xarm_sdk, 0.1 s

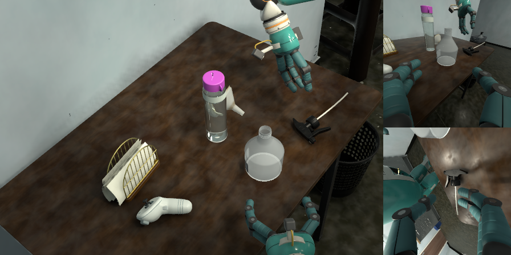R 284 -444 122, -34 51 -79, 26 -75 -60, 42, tips 0 -30 145, 12 29 146, -12 29 146. L 384 -129 84, 4 -98 -21, -100 -4 1, 100, tips 0 59 145, 12 -58 146, -12 -58 146. Camera 512 430 963, 4 -67 -74, -100 3 -8
right.set_servo_cartesian([284.2, -444.4, 121.6, -142.7, 7.2, 24.8])
right.set_gripper_position(281)
right.move_thumb(0.0, -30.0, 145.5)
right.move_index(11.5, 28.7, 146.4)
right.move_middle(-11.5, 28.8, 146.3)
left.set_servo_cartesian([384.4, -128.6, 83.7, 177.6, -78.0, -85.1])
left.set_gripper_position(673)
left.move_thumb(0.0, 58.7, 145.4)
left.move_index(11.5, -58.2, 146.2)
left.move_middle(-11.5, -58.1, 146.3)

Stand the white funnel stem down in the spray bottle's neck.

right.set_servo_cartesian([302.7, -450.7, 127.1, -147.6, 9.6, 10.6])
right.set_gripper_position(282)
right.move_thumb(0.0, -30.3, 145.5)
right.move_index(11.5, 28.8, 146.4)
right.move_middle(-11.5, 29.3, 146.2)
left.set_servo_cartesian([384.4, -128.8, 83.6, 177.8, -77.8, -85.1])
left.set_gripper_position(676)
left.move_thumb(0.0, 58.6, 145.5)
left.move_index(11.5, -59.0, 146.0)
left.move_middle(-11.5, -58.4, 146.1)
